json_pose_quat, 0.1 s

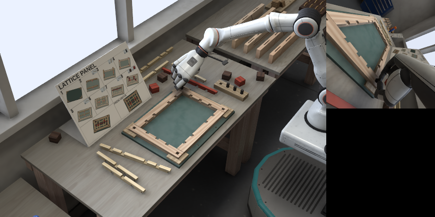R 679 306 30, 41 4 -91, -2 100 4, 0, tips 24 50 154, 26 78 157, 9 64 89, -15 61 80, -31 59 73. Base. Camera -255 1600 1318, 47 -58 -67, -78 -62 0
{"arm": {"position": [0.679, 0.306, 0.030], "rotation": [0.209, -0.006, 0.978, 0.021], "gripper": 0.000, "thumb": [0.024, 0.050, 0.154], "index": [0.026, 0.078, 0.157], "middle": [0.009, 0.064, 0.089], "ring": [-0.015, 0.061, 0.080], "little": [-0.031, 0.059, 0.073]}, "base": [0.000, 0.000, 0.000]}

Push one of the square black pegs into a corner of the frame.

{"arm": {"position": [0.679, 0.306, 0.029], "gripper": 0.001, "thumb": [0.024, 0.049, 0.154], "index": [0.026, 0.079, 0.156], "ring": [-0.014, 0.061, 0.080], "little": [-0.030, 0.059, 0.073]}}
